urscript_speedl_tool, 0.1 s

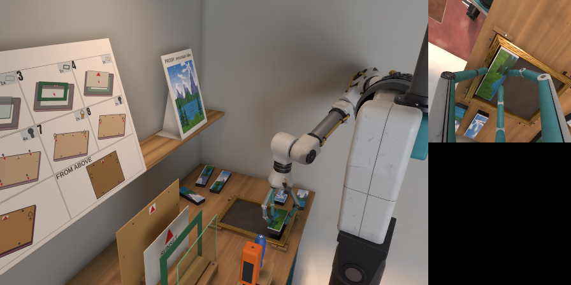R 247 722 967, 0 100 0, -90 0 43, 47, tips 0 -37 199, 22 15 198, -21 15 199. Base. Camera 775, 1 40 91, 100 -3 0

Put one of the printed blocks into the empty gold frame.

speedl(in_tool([-0.006, 0.004, 0.002, 0.00, 0.00, 0.00]), a=5)
rq_move(208)
set_thumb([0.000, 0.000, 0.000])
set_index([0.000, 0.000, 0.000])
set_middle([0.000, 0.000, 0.000])
set_base([0.000, 0.000, 0.00])
